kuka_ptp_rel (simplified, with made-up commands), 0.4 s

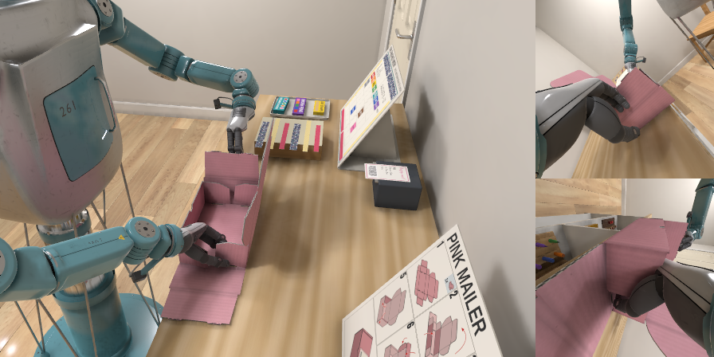R joints 46 46 -88 104 -16 -19 7, 453 -97 821, 77 6 -63, -6 100 2, 11, tips 15 32 123, 21 70 129, 4 45 125. L joints 26 48 -31 96 106 -63 -77, 423 188 904, 11 -37 -92, -4 92 -38, 43, tips 15 -19 124, 21 -75 125, 4 -79 126. Torso joints 352. Base. Camera 647 -760 1489, -12 82 -56, 99 15 1

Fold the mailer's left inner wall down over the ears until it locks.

R: GRIP(0.0)
L: PTP_REL {A1 -3.97, A2 -4.99, A3 3.25, A4 -2.20, A5 4.29, A6 3.62, A7 -7.80}
L: GRIP(42.5)
L: SET_middle({middle_x 0.2, middle_y 2.2, middle_z -0.6})
